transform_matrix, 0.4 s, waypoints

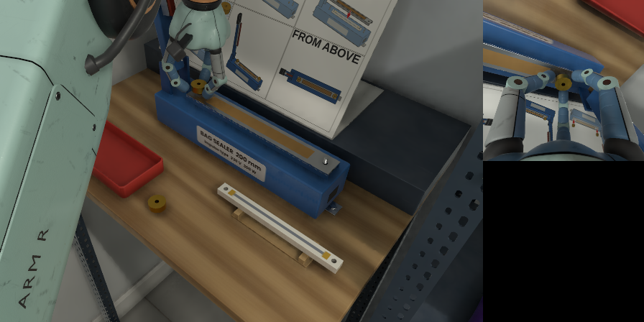R 622 86 102, 3 7 -100, 53 84 8, 32, tips 0 -24 147, 21 12 146, -21 12 147. Base. Camera 48 -141 517, 70 17 -70, 28 -96 4
matrix: -0.845 0.534 0.031 0.622 0.535 0.842 0.074 0.086 0.013 0.079 -0.997 0.102; gripper: 0.032; thumb: 0.000 -0.024 0.147; index: 0.021 0.012 0.146; middle: -0.021 0.012 0.147
base: 0.000 0.000 0.000

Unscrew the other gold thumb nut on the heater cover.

matrix: -0.343 0.939 0.029 0.622 0.937 0.340 0.077 0.086 0.062 0.054 -0.997 0.102; gripper: 0.027; thumb: 0.000 -0.019 0.147; index: 0.017 0.010 0.146; middle: -0.017 0.010 0.147
